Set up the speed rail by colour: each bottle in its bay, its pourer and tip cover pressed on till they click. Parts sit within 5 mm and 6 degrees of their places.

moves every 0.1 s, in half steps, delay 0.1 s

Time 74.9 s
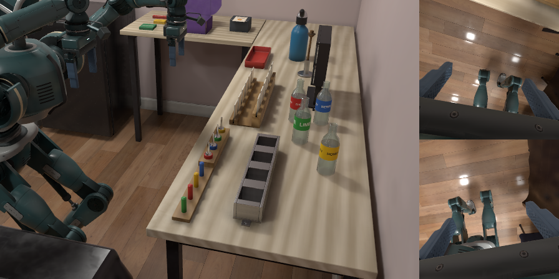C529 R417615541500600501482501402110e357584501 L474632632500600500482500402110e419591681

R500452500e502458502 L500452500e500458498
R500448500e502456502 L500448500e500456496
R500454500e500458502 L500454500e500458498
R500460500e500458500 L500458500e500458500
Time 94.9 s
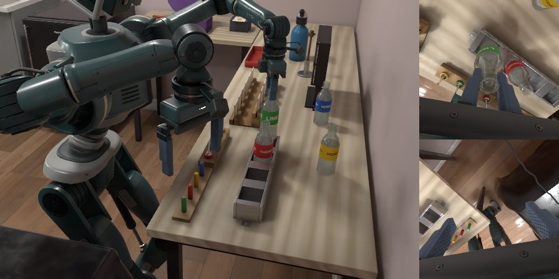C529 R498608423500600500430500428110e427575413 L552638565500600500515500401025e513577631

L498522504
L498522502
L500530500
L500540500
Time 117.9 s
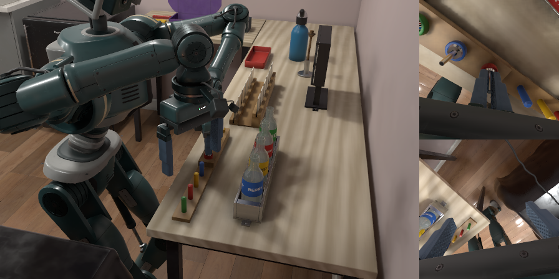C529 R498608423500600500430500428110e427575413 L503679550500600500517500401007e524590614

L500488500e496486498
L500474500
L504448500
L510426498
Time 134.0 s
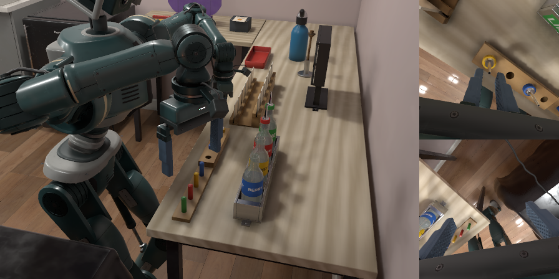C529 R498608423500600500430500428110e427575413 L515667593500600500517500401021e488600663

L498544500
L500546500
L500542500
L502530500
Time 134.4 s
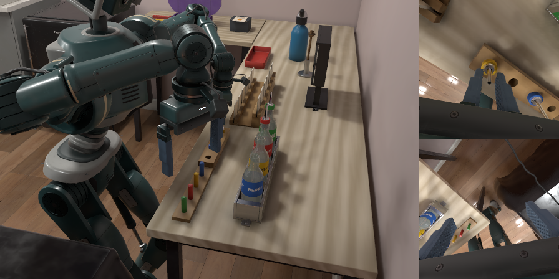C529 R498608423500600500430500428110e427575413 L514676593499600500517500401021e490601662

L500520500e504514496
hold
hold
hold
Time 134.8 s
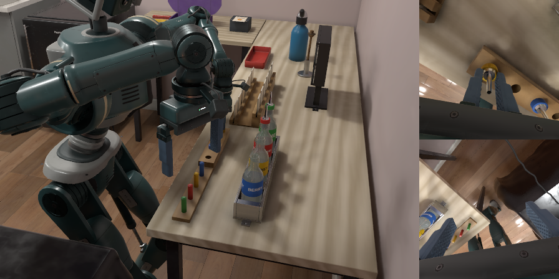C529 R498608423500600500430500428110e427575413 L514679593500600500517500401021e491603661

L500500500500500500480
hold
hold
hold
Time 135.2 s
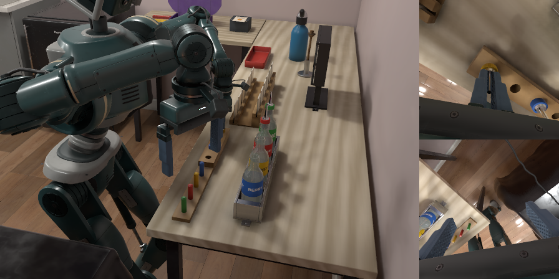C529 R498608423500600500430500428110e427575413 L514679593500600500517500401007e491603661

L500498500
L500486500
L500470498
L502448492
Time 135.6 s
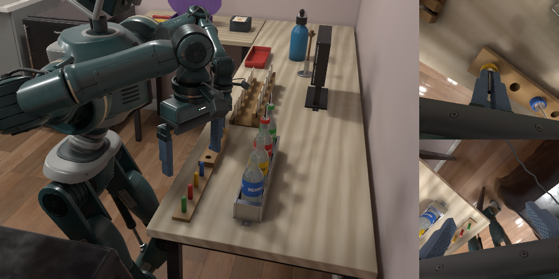C529 R498608423500600500430500428110e427575413 L515677593500600500517500401006e491602662

L507432482
L516428455
L523434425
L528442409500500500500e579448428
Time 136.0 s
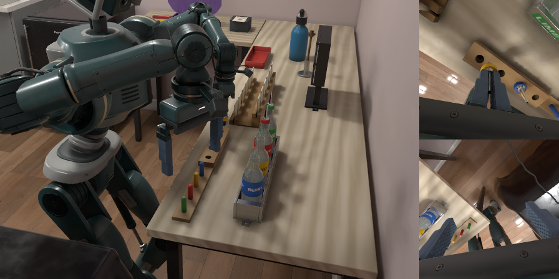C529 R497608424500600500430500428110e427575413 L517663586500600500517500401006e494598659

L530448405e574448417
L532450405
L532452403
L530452405
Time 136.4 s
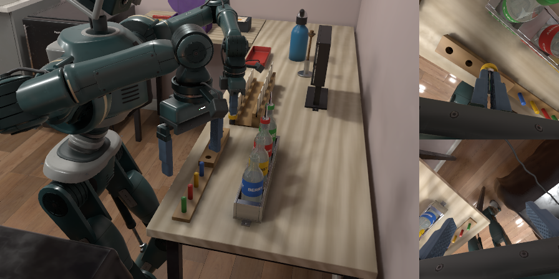C529 R498608423500600500430500428110e427575413 L524652566500600500517500401006e510588642

L530452405
L530450405e530466407
L530452405e524470407
L532454403e518474407
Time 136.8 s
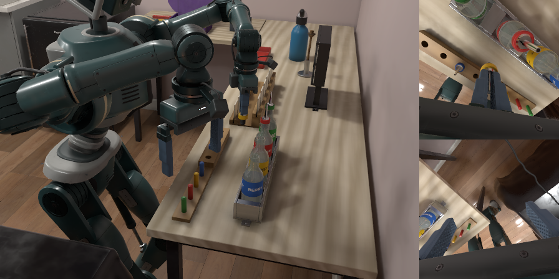C529 R498609423500600500430500428110e427575413 L530641545500600500517500401006e519581622

L532458403
L530466407
L528476413
L521486433
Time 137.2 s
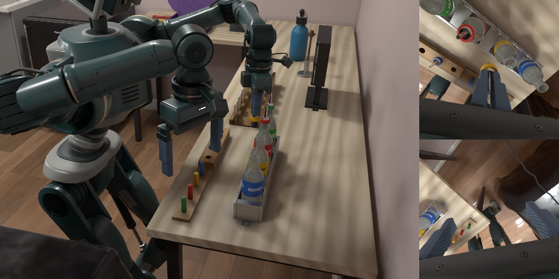C529 R498608423500600500430500428110e427575413 L537633525499600500517500401006e523577601

L514494459
L507500482
L502500496
hold
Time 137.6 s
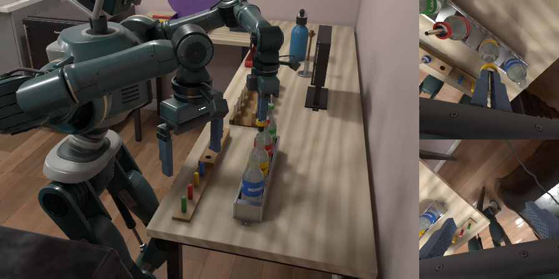C529 R498608423500600500430500428110e427575413 L539632517500600500517500401006e523577590

L500500500
L502502500
L502512500
L502522502
L502526502
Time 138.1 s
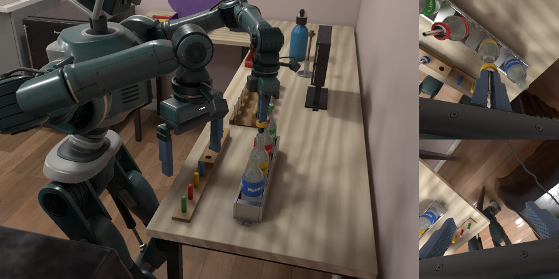C529 R498608423500600500430500428110e427575413 L540634517500600500517500401006e523578590

L502526502
L500530500
L500536500
L500538500
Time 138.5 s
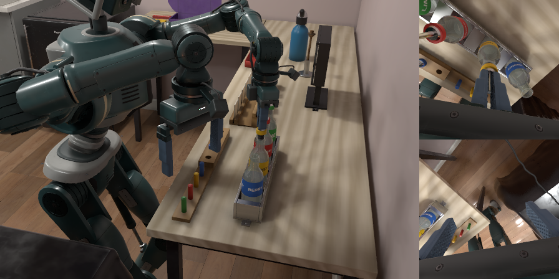C529 R498608423500600500430500428110e427575413 L540640517500600500517500401006e524580591

L500538500
L500536500
L502544500e504514496
L500548500
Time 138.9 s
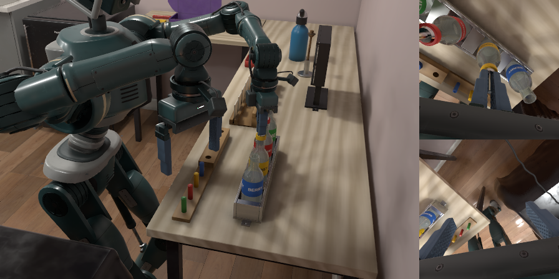C529 R497608424500600500430500428110e427575413 L540643517501600499517499401007e525583591

L500544500
L500532500
L500518500
L500502500
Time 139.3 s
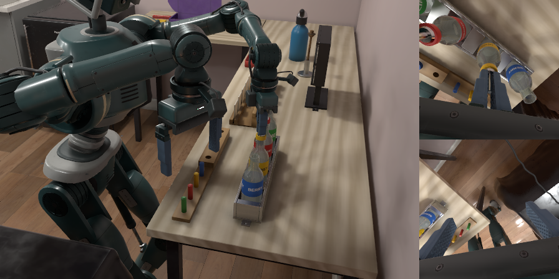C529 R497609424500600500430500428110e426575413 L540643517501600499517499401007e524582591

L500490500
L500486500
hold
hold
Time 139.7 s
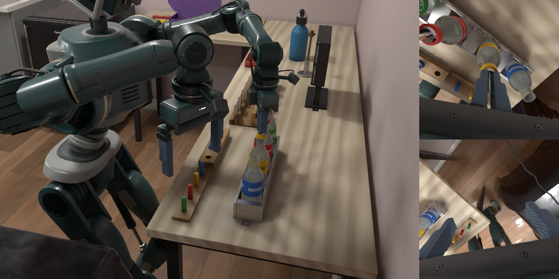C529 R498608423500600500430500428110e427575413 L540642517500600500517500401007e524581591

hold
L500506500
L498510500500500500514
L498508500
hold
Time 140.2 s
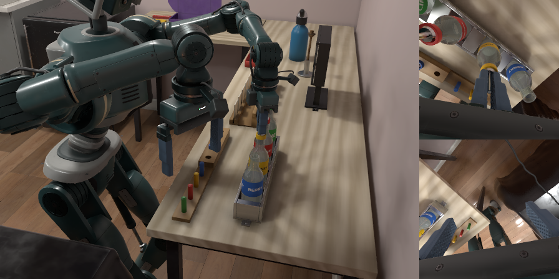C529 R498608423500600500430500428110e427575413 L540643517500600500517500401011e524582591

L500502500
L500500500
L500488500
L500470500
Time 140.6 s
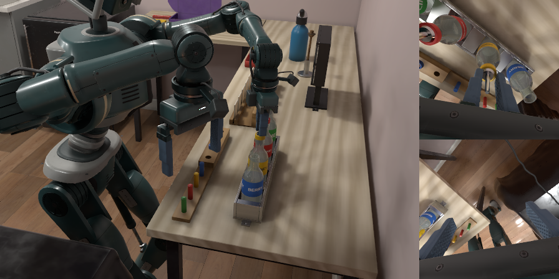C529 R498608423500600500430500428110e427575413 L540643517500600500517500401021e524582591

L500446500
L498428502
L494432508
L489452518
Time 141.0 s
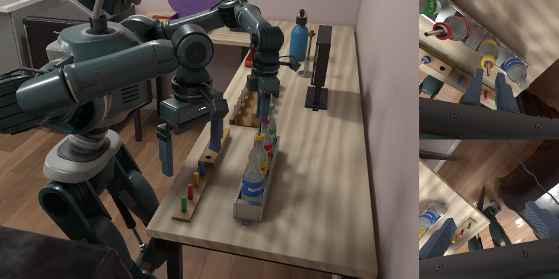C529 R498608423500600500430500428110e427575413 L539630517500600500517500401021e523578591

L474486539e492482542
L461516558
L455540570
L453556572
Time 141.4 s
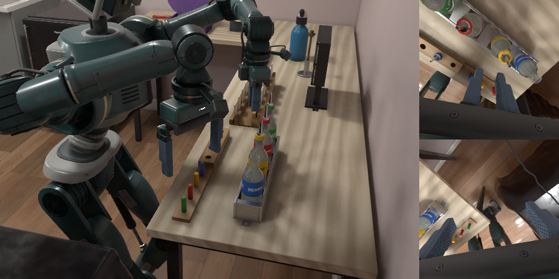C529 R498608423500600500430500428110e427575413 L533629527500600500517500401021e521574599

L453566570
L453568566
L455568566
L455568568e489526562
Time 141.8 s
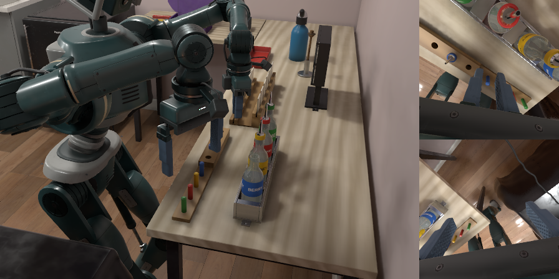C529 R498608423500600500430500428110e427575413 L523643542500600500517500401021e521579615

L455568568e485524559
L455568566
L457564562
L461556556
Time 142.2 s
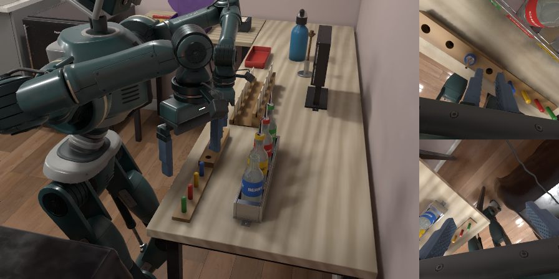C529 R498608423500600500430500428110e427575413 L513657556500600500517500401021e518585628

L472542543
L483526525
L491512512
L498504504
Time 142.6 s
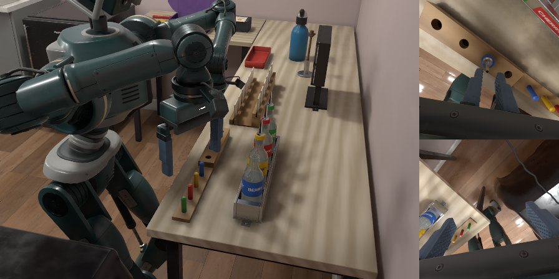C529 R498608423500600500430500428110e427575413 L508665564500600500517500401021e515591636

hold
hold
L500508500
L498518500
L498532500
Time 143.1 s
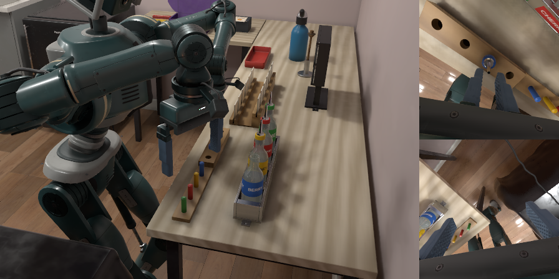C529 R498608423500600500430500428110e427575413 L507667564500600500517500401021e515591637

L498544500
L500546500e509516488
L500540500
L502530500
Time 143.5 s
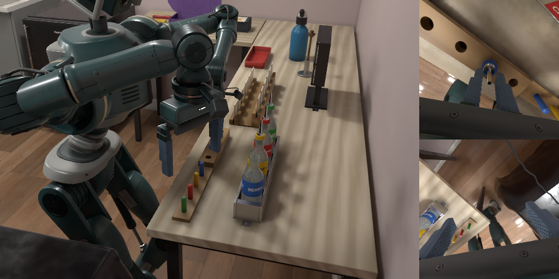C529 R498609423500600500430500428110e427575413 L507676564500600500517500401021e516595635

L500520500
L500510500
hold
hold
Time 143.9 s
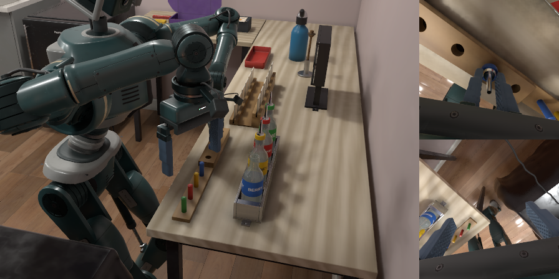C529 R498608423500600500430500428110e427575413 L507679564500600500517500401021e517597634

L500500500500500500480
hold
hold
hold
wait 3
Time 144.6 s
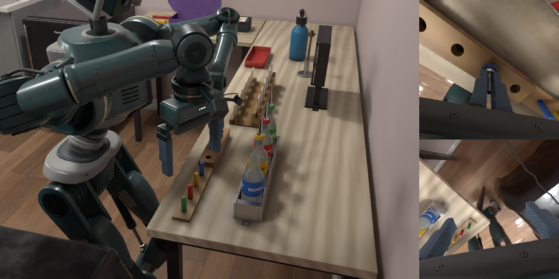C529 R498608423500600500430500428110e427575413 L507679564500600500517500401007e517597634

hold
L500498500
L500486500
L500470498
L502450494
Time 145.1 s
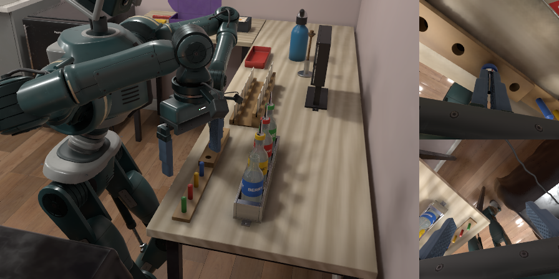C529 R498608423500600500430500428110e427575413 L507677564500600500517500401006e517597634

L505434484
L514430461
L525432433
L530440417e527462425
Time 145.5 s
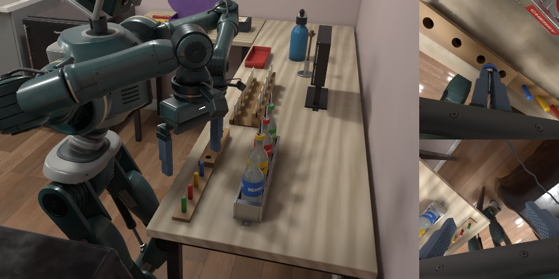C529 R498608424500600500430500428110e427575413 L509664558500600500517500401006e517590632

L532448411e524464417
L532452409
L532450409
L532450409
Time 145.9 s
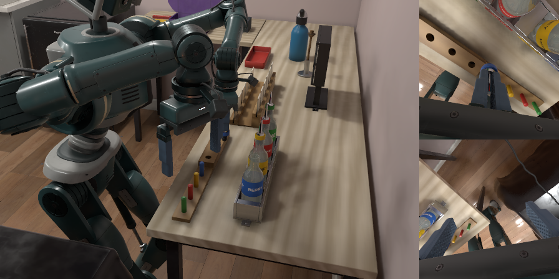C529 R498609423500600500430500428110e427575413 L516652539499600501517501401006e522583615

L534450409
L534452411
L534452411
L532454409
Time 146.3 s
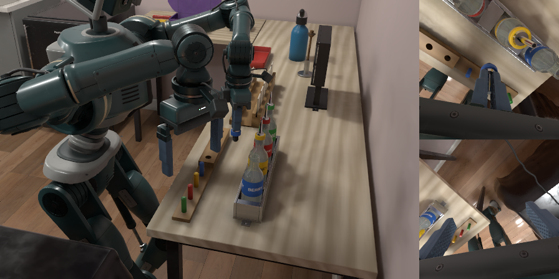C529 R498608423500600500430500428110e427575413 L524642520499600501517501401006e524580597

L532456407e484486409
L532466411
L532474417
L525488439
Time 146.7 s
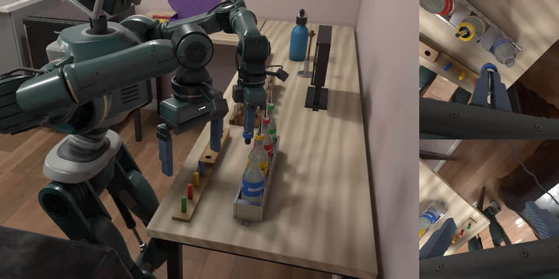C529 R498608423500600500430500428110e427575413 L530633500499600501517501401006e521578577

L516496461
L509500482
hold
hold
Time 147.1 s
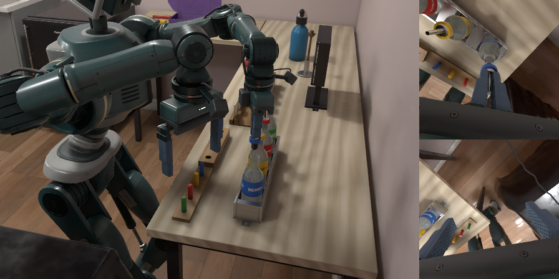C529 R498608423500600500430500428110e427575413 L533632493500600500517500401006e518579567

hold
L502510500
L504522500
L504528500
L502528500
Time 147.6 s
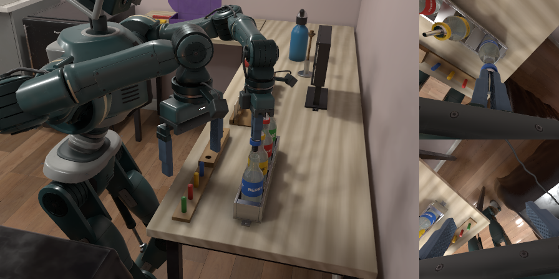C529 R498608423500600500430500428110e427575413 L534634493500600500517500401006e518580567

L500530500
L500534500
L500536502
L500538500
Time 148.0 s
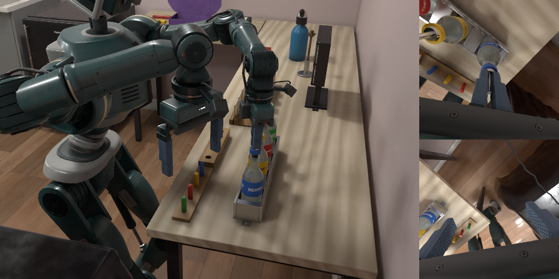C529 R498608423500600500430500428110e427575413 L534641493500600500517500401006e519584567

L500534500
L500544500
L500546500
L500544500
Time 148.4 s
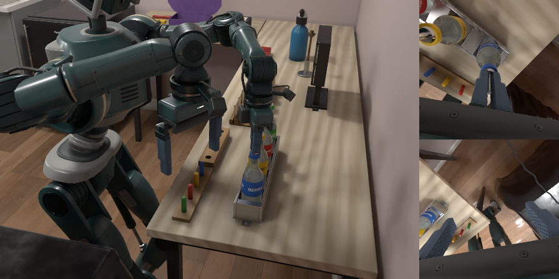C529 R497608424500600500430500428110e427575413 L534643493501600499517499401007e520585567

L500532500
L500518500
L500502500
L500490500
